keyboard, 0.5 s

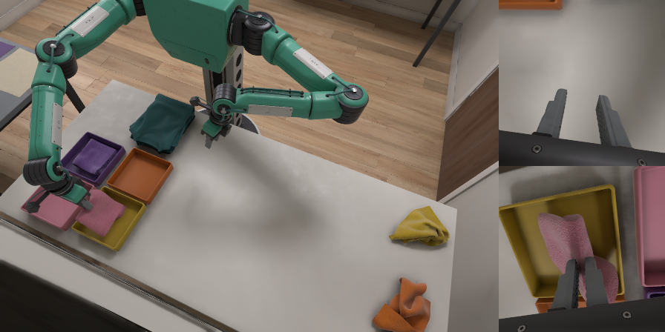R -499 934 378, 15 99 -7, -90 16 41, 9. L -96 867 600, -25 97 -5, 51 17 84, 35. Base. Camera 1049, 3 86 50, 100 -4 0

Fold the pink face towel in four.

R> a24 f4 w11 k1 l2 x2
